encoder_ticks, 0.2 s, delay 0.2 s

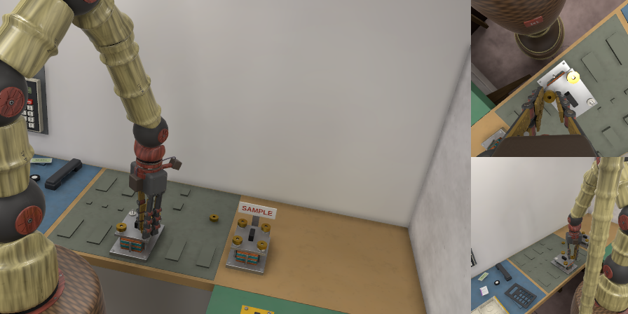R joints 2 -3 38 117 0 27 -167, 411 -12 88, 0 0 -100, 26 97 0, 26. Torso joints 206. Base. Camera -430 -691 883, 78 41 -47, 52 -85 12
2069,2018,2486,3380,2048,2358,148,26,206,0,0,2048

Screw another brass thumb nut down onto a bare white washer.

2069,2022,2489,3379,2048,2352,147,22,206,0,0,2048
